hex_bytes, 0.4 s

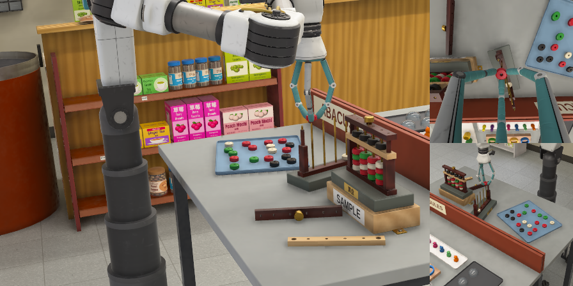R 216 435 1701, 0 100 0, 29 0 96, 21, tips 0 -18 199, 15 10 199, -12 8 199. Base. Camera 1468, -2 28 96, 100 8 0

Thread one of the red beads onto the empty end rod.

8058108ED7FB7EA838F7080080080080080080080D800800800800800
